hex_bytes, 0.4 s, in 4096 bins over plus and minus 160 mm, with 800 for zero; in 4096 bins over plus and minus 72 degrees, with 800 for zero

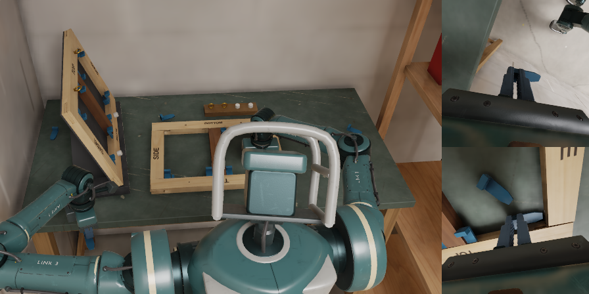R 164 1130 1138, 0 100 0, 100 0 9, 8. L -319 1086 834, -1 100 2, 39 2 -92, 8. Base. Camera 1149, 3 67 74, 100 -4 0

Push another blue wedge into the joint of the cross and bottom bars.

800800800800800800FFFAACA6E8277F07F5372FFF800800800
